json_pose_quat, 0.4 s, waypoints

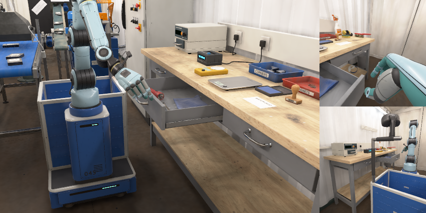R 795 230 877, 7 54 -84, 97 16 18, 21, tips 18 29 148, 18 82 150, 8 52 89, -12 48 79, -26 47 71. Camera 1983 -120 1301, -88 30 -36, 32 95 0
{"arm": {"position": [0.795, 0.230, 0.877], "rotation": [0.149, -0.599, -0.749, -0.242], "gripper": 0.021, "thumb": [0.018, 0.029, 0.148], "index": [0.018, 0.082, 0.150], "middle": [0.008, 0.052, 0.089], "ring": [-0.012, 0.048, 0.079], "little": [-0.026, 0.047, 0.071]}}

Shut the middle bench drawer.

{"arm": {"position": [0.765, 0.196, 0.875], "rotation": [0.202, -0.517, -0.781, -0.287], "gripper": 0.020, "middle": [0.008, 0.051, 0.088], "ring": [-0.011, 0.048, 0.079], "little": [-0.025, 0.047, 0.070]}}
